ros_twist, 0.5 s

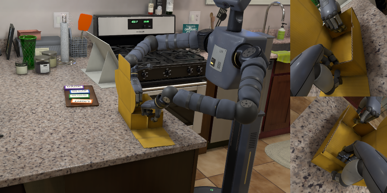R 502 -94 39, 0 -7 -100, 1 100 -7, 27, tips 15 27 123, 20 67 124, 4 70 124, -12 69 122, -28 71 109. L 498 121 42, 1 -17 -99, -37 92 -16, 0, tips 13 -37 106, 19 -51 108, 7 -45 63, -10 -43 56, -22 -42 50. Base. Camera 1047 1562 735, -31 -88 -35, -95 31 6

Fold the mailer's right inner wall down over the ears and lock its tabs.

right_twist: {linear: {x: -0.001, y: -0.012, z: 0.005}, angular: {x: 0.06, y: 0.00, z: 0.00}}
right_gripper: {position: 0.000}
right_thumb: {thumb_x: 0.000, thumb_y: 0.019, thumb_z: -0.006}
right_index: {index_x: -0.001, index_y: -0.013, index_z: -0.003}
right_middle: {middle_x: 0.000, middle_y: -0.012, middle_z: -0.001}
right_ring: {ring_x: 0.000, ring_y: -0.009, ring_z: 0.000}
right_little: {little_x: 0.001, little_y: -0.008, little_z: 0.000}
left_twist: {linear: {x: 0.000, y: 0.000, z: 0.000}, angular: {x: 0.00, y: 0.00, z: 0.00}}
left_gripper: {position: 0.000}
left_thumb: {thumb_x: 0.000, thumb_y: 0.000, thumb_z: 0.000}
left_index: {index_x: 0.000, index_y: 0.000, index_z: 0.000}
left_middle: {middle_x: 0.000, middle_y: 0.000, middle_z: 0.000}
left_ring: {ring_x: 0.000, ring_y: 0.000, ring_z: 0.000}
left_little: {little_x: 0.000, little_y: 0.000, little_z: 0.000}
cmd_vel: {linear: {x: 0.000, y: 0.000}, angular: {z: 0.000}}
